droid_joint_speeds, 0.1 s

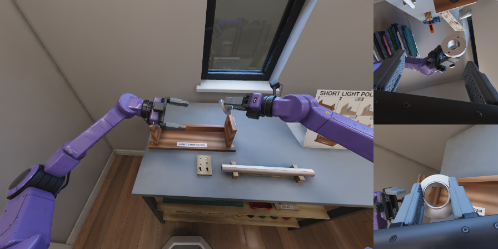R joints 116 74 71 116 106 29 25, 573 -175 283, 63 69 -37, 31 -66 -69, 40. L joints 62 42 126 97 114 63 81, 528 11 259, -1 -98 -21, 90 -9 42, 90. Torso joints 686. Base. Head 0 45. Camera 132 0 605, 71 0 -71, 0 -100 0

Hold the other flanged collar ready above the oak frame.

[-1.36, -0.20, 1.35, -0.01, 1.86, -0.47, -1.96, 0.68, -0.02, -0.12, -0.07, -0.18, 0.69, -0.36, 0.54, 0.05, -0.004, 0.000, 0.000, 0.00, 0.00, 0.00]
